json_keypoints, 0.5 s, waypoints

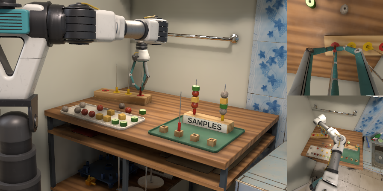R 688 -443 79, 0 0 -100, 86 52 0, 8, tips 0 -12 199, 8 5 198, -8 5 198. Base. Camera -1043 -327 501, 96 -7 -26, -7 -100 2
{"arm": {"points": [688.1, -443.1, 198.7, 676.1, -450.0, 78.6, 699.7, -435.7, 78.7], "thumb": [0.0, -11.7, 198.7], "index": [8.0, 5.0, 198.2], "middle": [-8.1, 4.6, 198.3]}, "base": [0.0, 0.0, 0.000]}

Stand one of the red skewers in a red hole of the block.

{"arm": {"points": [689.5, -442.0, 179.1, 677.9, -448.6, 59.1, 700.7, -434.8, 59.1], "thumb": [0.0, -12.7, 198.6], "index": [9.1, 5.2, 198.3], "middle": [-9.2, 4.6, 198.3]}, "base": [0.0, 0.1, 0.000]}
